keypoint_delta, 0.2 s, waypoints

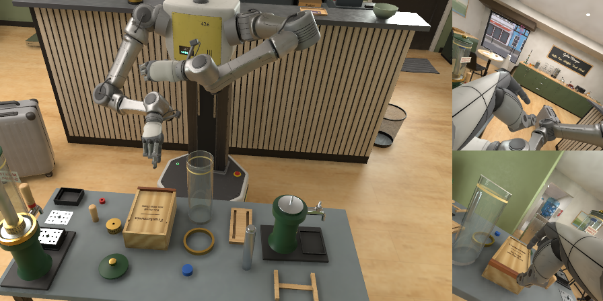R -220 866 1021, 6 90 -43, -6 -43 -90, 39, tips 12 12 134, 16 89 136, 7 47 80, -11 43 71. L -243 560 1159, -48 42 77, 87 13 47, 14, tips 15 -29 134, 16 -72 136, 7 -47 80, -11 -43 71. Base. Camera 1046, 2 62 79, 100 -4 0

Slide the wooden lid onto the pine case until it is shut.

done
